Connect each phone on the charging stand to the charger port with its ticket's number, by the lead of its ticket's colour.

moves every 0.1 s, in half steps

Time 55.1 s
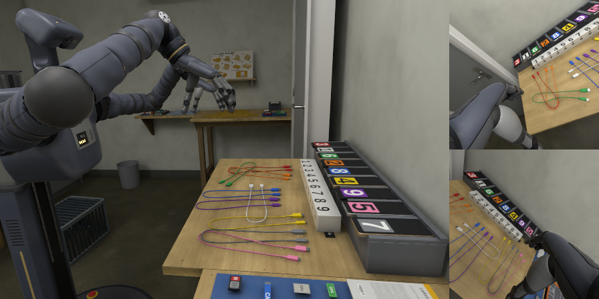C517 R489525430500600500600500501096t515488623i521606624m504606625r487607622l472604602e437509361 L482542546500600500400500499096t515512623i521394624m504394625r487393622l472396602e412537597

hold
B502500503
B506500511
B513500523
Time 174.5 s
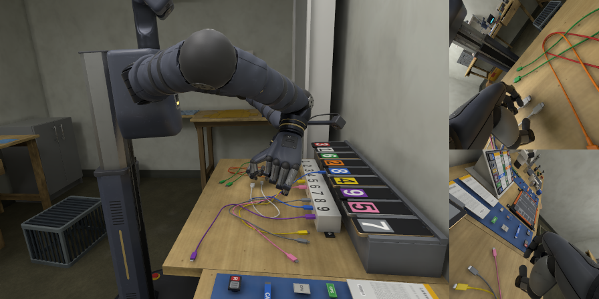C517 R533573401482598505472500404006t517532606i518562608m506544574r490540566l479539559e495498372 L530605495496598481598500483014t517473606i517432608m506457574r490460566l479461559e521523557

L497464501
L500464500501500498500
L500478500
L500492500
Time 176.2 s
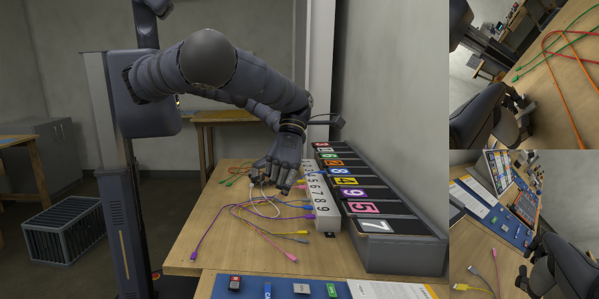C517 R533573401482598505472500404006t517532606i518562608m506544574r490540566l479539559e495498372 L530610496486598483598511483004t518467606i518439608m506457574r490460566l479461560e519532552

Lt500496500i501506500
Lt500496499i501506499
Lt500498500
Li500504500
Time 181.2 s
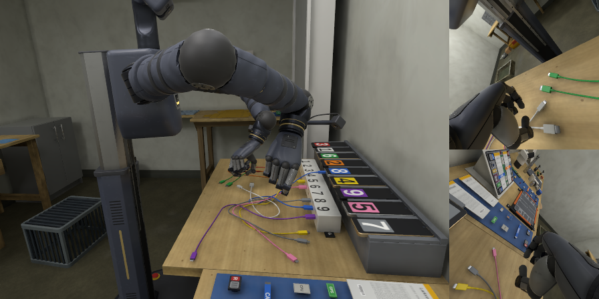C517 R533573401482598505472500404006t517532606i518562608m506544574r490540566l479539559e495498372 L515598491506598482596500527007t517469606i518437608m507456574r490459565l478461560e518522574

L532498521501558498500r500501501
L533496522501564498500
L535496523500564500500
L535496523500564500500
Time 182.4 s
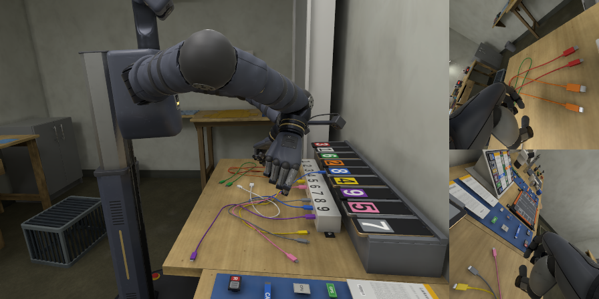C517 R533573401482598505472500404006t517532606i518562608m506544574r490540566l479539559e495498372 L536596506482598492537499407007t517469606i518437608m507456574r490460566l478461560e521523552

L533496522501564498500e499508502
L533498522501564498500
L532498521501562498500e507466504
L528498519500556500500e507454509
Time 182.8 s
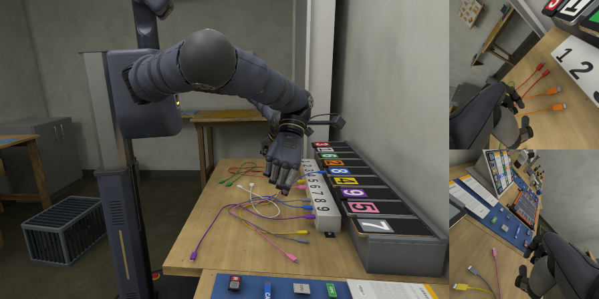C517 R533573401482598505472500404006t517532606i518562608m506544574r490540566l479539559e495498372 L543595511481598502491500400007t517469606i518437608m507456574r490460566l478461560e521521553

L522502513500550500500e505464508
L514510508500542500500e501480510
L507516504500532500500
L503516502500524500500
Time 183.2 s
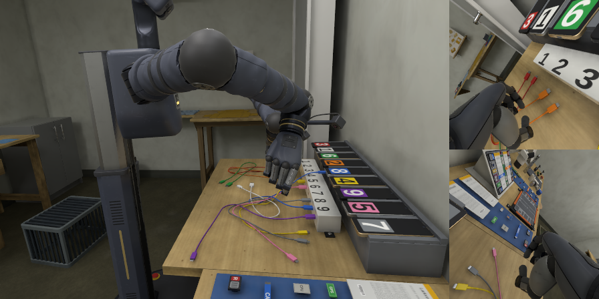C517 R533573401482598505472500404006t517532606i518562608m506544574r490540566l479539559e495498372 L546597513482598507465500406007t517469606i518437608m507456574r490460566l478461560e522516554

hold
L500502500498504499500
hold
hold
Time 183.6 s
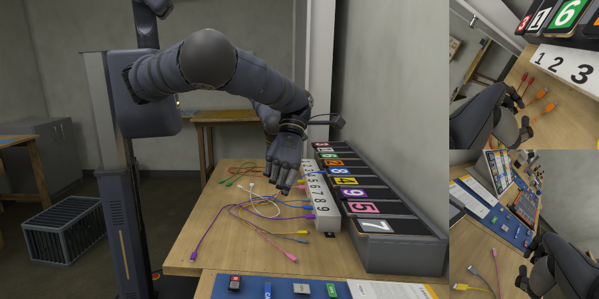C517 R533573401482598505472500404006t517532606i518562608m506544574r490540566l479539559e495498372 L546598513482598507459499409007t517469606i518437608m507456574r490460566l478461560e522516555

L507512497
L514524492e498530485
L518536490503498499500e493548480
L518544490e490552482
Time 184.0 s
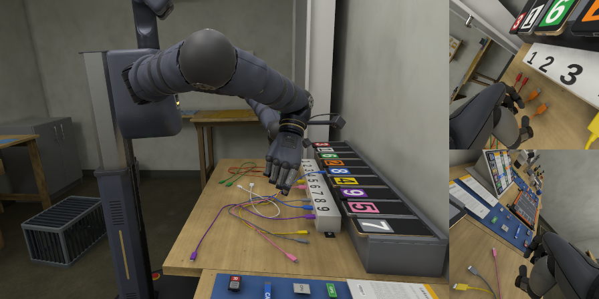C517 R533573401482598505472500404006t517532606i518562608m506544574r490540566l479539559e495498372 L549604511482598508460500408007t517469606i518437608m507456574r490460566l478461560e521522552

L510536494e491540492
L503522499e494528499
L500514500e495522501
L500514500e493518503
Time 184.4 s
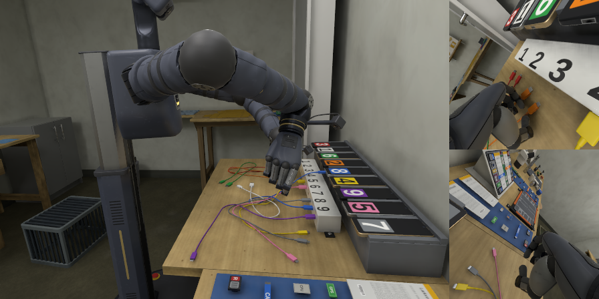C517 R533573401482598505472500404006t517532606i518562608m506544574r490540566l479539559e494498372 L550609511482598508460500408007t517469606i518437608m507456574r490460566l478461560e520529551

L500510500e495510504
hold
hold
Lt500496500i501504500
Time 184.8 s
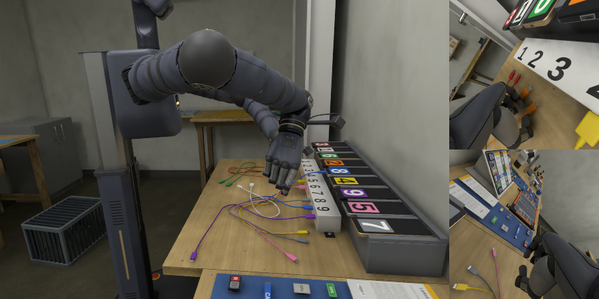C517 R532573401482598505472500404006t517532606i518562608m506544574r490540566l479539559e495498372 L550610511483598508460501408007t517469606i518438608m507456574r490460566l478461560e519531551

Lt500495500i501505500
Li501505500
Li500505500
Lt500499500i500505500
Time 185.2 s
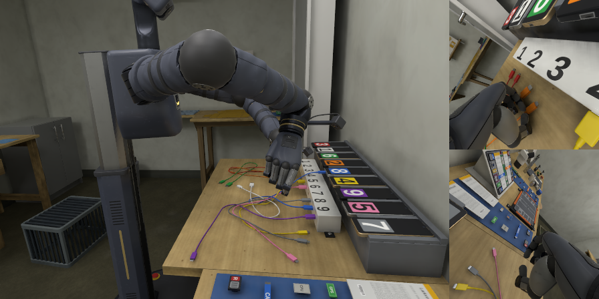C517 R533573401482598505472500404006t517532606i518562608m506544574r490540566l479539559e495498372 L550610511483598508460500408000t517464606i519444608m507456574r490460566l478461560e519531551

Lt500499500i500505500
Lt500498500i501504500
Lt500497500
Lt500500499i500501499
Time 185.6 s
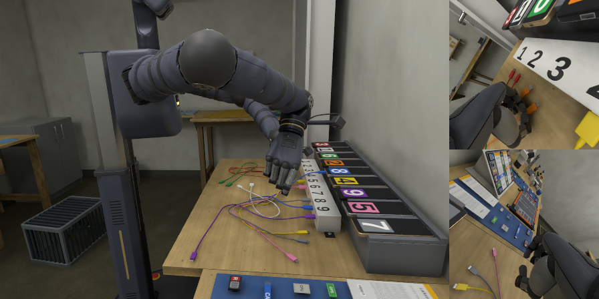C517 R533573401482598505472500404006t517532606i518562608m506544574r490540566l479539559e495498372 L550610511483598508460500408000t517462607i519448609m507456574r490460566l478461560e519531551

Lt501496498i501505497m500500499r500500499l501500499
Lr500499498
Li501505497m500500498l500500498
Lt500495498i500506497m500500498r500500498
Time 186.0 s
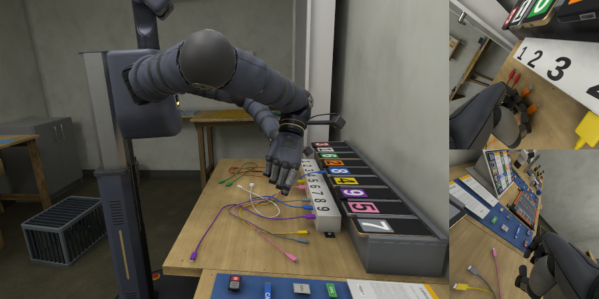C517 R533573401482598505472500404006t517532606i518562608m506544574r490540566l479539559e495498372 L550610511483598508460500408000t518463606i520448608m507456572r490459564l479461558e519531551

Lt501494497m500500497r500500497l500500498
Li502507496m500500497l501499498
Lt501493496m500500497r500499498l501499498
Lt501492496i501508495r500499498l500499498
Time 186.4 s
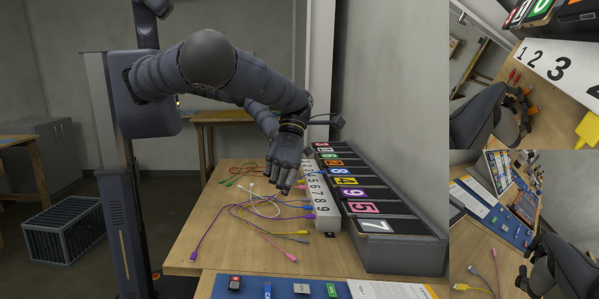C517 R533573401482598505472500404006t517532606i518562608m506544574r490540566l479539559e495498372 L550610511483598508460500408000t518463607i523450608m507456568r490459561l479460556e519531551

hold
Lt501490495i499508494m500500498r500499498l500500498
hold
Lt502489494i502510493m500500498r500499498
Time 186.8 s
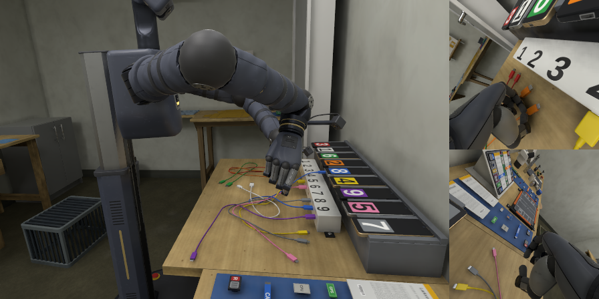C517 R533573401482598505472500404006t517532606i518562608m506544574r490540566l479539559e495498372 L550610511482598508460500408000t516462607i519449608m507456566r490458559l479460553e519531551

hold
Lt502488493i502511492m500500498r499500498l500499499
L500496500
L498482499500502500500t502487492i502512491l500499499e499500509
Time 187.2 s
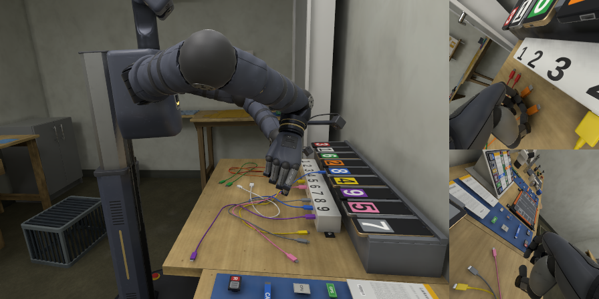C517 R533573401482598505472500404006t517532606i518562608m506544574r490540566l479539559e495498372 L550610511482598508460500409000t517462607i520449608m507456564r490458557l478459552e519531551

L496468495500506500500e502494513
L489472484500518500500t502486492m500499499r500499499l500500499e501498505
L481482470500530500500e498506503
L476494458500536500500e493522496
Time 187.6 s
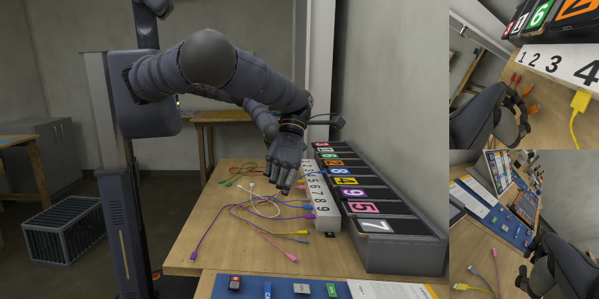C517 R533573401482598505472500404006t517532606i518562608m506544574r490540566l479539559e495498372 L548604506484598511445500416000t517462607i519449608m507455564r490457557l478459551e519531553

L477500456500540500500e490532494
L479504457500540500500e488536493
L484508460500536500500e486536492
L489520472500524500500e484540492
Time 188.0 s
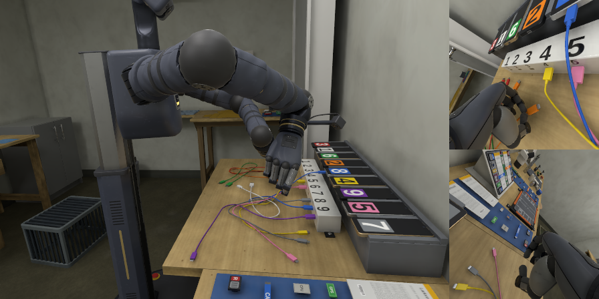C517 R533573401482598505472500404006t517532606i518562608m506544574r490540566l479539559e495498372 L544606497487598515424500435000t517462607i519449608m507455563r490457557l478459551e517538551

L494530487500512500500
L498522496
L500506500498500499500
L500500500
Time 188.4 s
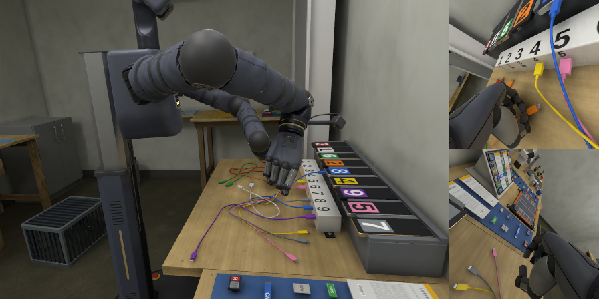C517 R533573401482598505472500404006t517532606i518562608m506544574r490540566l479539559e495498372 L543609496488598515423500437000t517462607i519449608m507455563r490457557l478459551e515542550

hold
Lm500500499r500500499
Lt502491494i501507494m500501502r500501501l501500501
L500496500t501500498i499496498m500500506r500502506l501502503
L500478500t501507500i498489500m500502508r500501506l501502507
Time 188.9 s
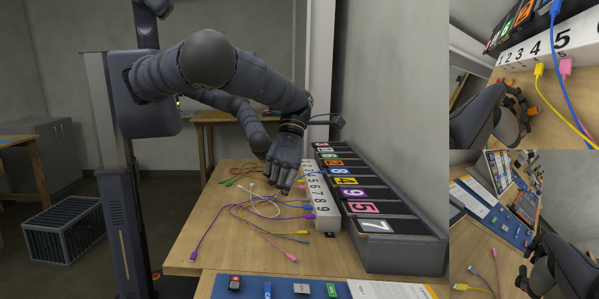C517 R533573401482598505472500404006t517532606i518562608m506544574r490540566l479539559e495498372 L543609496488598515423500437000t517462606i522448607m507456566r490458559l478459553e515542550

L500458500t501509501i496487501m499501508r500501504
L500450500t500507501i497491501r500500502
L499452502i499497500r500500502l500500502
L500470500r500500502
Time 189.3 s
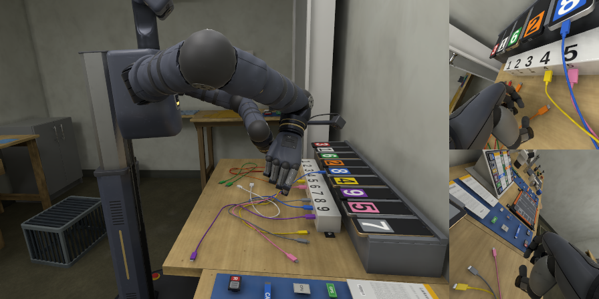C517 R533573401482598505472500404006t517532606i518562608m506544574r490540566l479539559e495498372 L543599496488598514423500437009t518470606i518436608m506457574r490459563l479461559e517537552

L500490500r500500502
hold
Lr500501501
L501498503r500501501
L503490514500494500500
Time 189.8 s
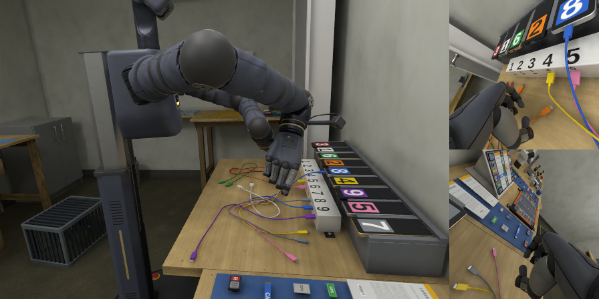C517 R533573401482598505472500404006t517532606i518562608m506544574r490540566l479539559e495498372 L543598496488598515423500437009t517470606i518436608m506457574r490460566l478461559e517536552

L506478529500484500500e509472520
L511462551500472500500e518442529
L516448570500462500500e519426539
L519444581500458500500e514418546
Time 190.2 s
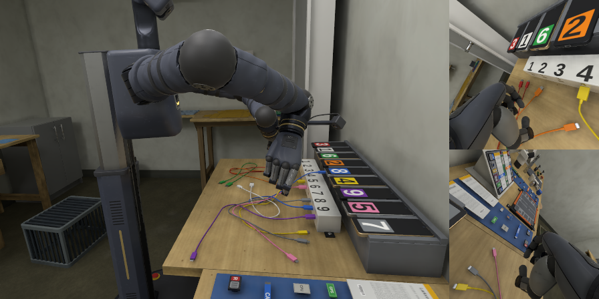C517 R533573401482598505472500404006t517532606i518562608m506544574r490540566l479539559e495498372 L546589509485598511440500420009t517470606i518436608m506457574r490460566l478461559e520526558

L520448584501456503500e508414549
L519458586501456503500e502422543
L519470588500454500500e498430543
L521484589500454500500e491438542
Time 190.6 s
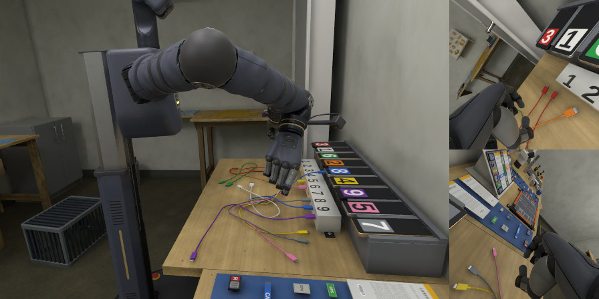C517 R533573401482598505472500404006t517532606i518562608m506544574r490540566l479539559e495498372 L550581528482598506470500405009t517470606i518436608m506457574r490460566l478461559e521508568

L521496589500458500500e492464537
L518518576502462501500e491488530
L513542557501468503500e495510516
L508558530500480500500e502528501
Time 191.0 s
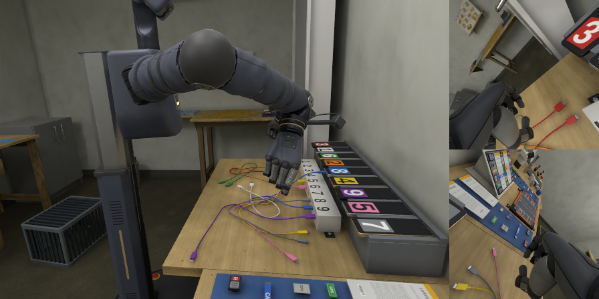C517 R533573401482598505472500404006t517532606i518562608m506544574r490540566l479539559e494498372 L554587542480598501496500400009t517470606i518436608m506457574r490460566l478461559e520505575

L503564511500490500500
L500558500500496500500
L498546499501498498500e501536491
L498524499501498498500e499524497
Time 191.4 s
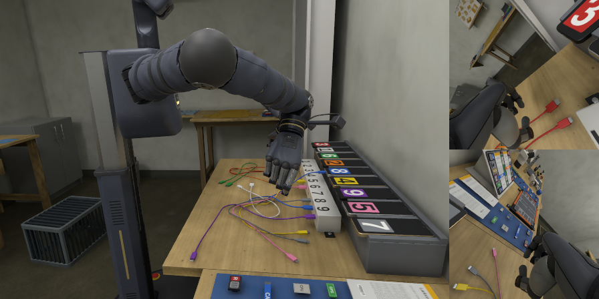C517 R533573401482598505472500404006t517532606i518562608m506544574r490540566l479539559e495498372 L554598543481598500500500400009t517470606i518436608m506457574r490460566l478461559e520513573

L500508500
hold
hold
L509508501
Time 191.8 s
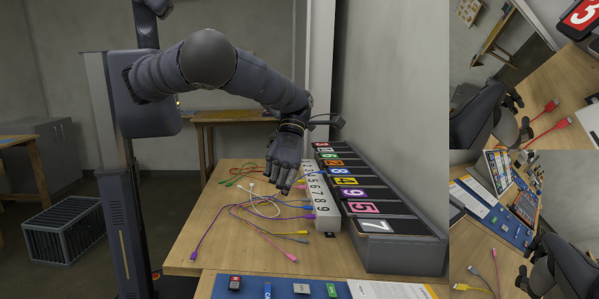C517 R533573401482598505472500404006t517532606i518562608m506544574r490540566l479539559e495498372 L554599542481598500500500400009t517470606i518436608m506457574r490460566l478461559e520514573

L518522501
L521542501499498502500
L520554498
L513544498
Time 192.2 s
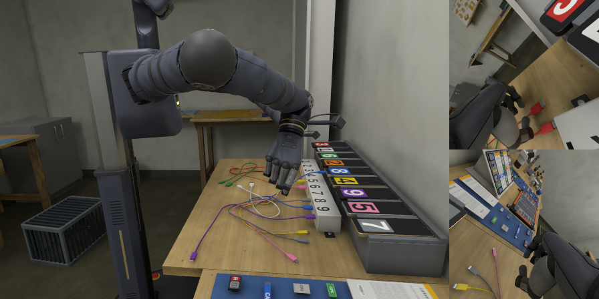C517 R533573401482598505472500404006t517532606i518562608m506544574r490540566l479539559e495498372 L558608542480598499501500400009t517470606i518436608m506457574r490460566l478461559e520520568

L504522500501500498500
L500508500
hold
hold
Lt500496500i500504500
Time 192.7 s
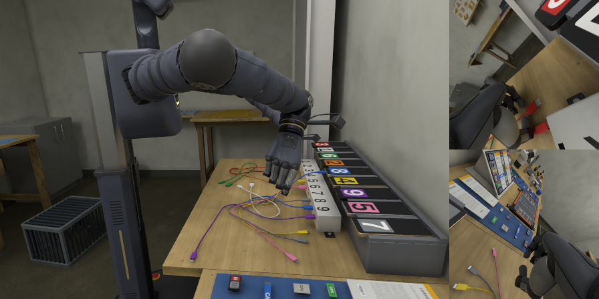C517 R533573401482598505472500404006t517532606i518562608m506544574r490540566l479539559e495498372 L559610542481598500501500400009t517470606i518436608m506457574r490460566l478461559e520522566

Lt500495500i500505500
Li500505500
Li501505500
Lt500499500i501505500
